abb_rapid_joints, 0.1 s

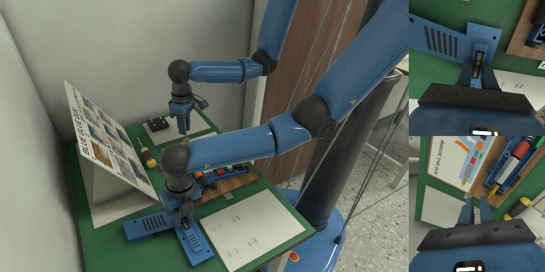R joints -3 3 99 0 -102 48, 453 -192 862, -1 1 -100, 71 71 0, 18. L joints -10 24 60 0 -84 106, 567 129 808, 0 0 -100, -99 -11 0, 25. Torso joints 753. Base. Camera 661 542 1432, -28 -73 -62, -93 37 -1
T_ROB_R: MoveAbsJ [-3.4,3.2,98.6,0.4,-102.2,48.4], vmax, fine, tool0;
T_ROB_R: g_MoveTo 17.9;
T_ROB_L: MoveAbsJ [-10.1,24.1,60.0,0.1,-84.0,106.3], vmax, fine, tool0;
T_ROB_L: g_MoveTo 25.0;
Set_torso [753.3];
Set_base [0.0,0.0,0.0];

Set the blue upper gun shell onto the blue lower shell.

T_ROB_R: MoveAbsJ [3.3,7.6,93.1,0.2,-100.6,54.1], vmax, fine, tool0;
T_ROB_L: g_MoveTo 11.7;
Set_base [-0.1,0.0,0.0];
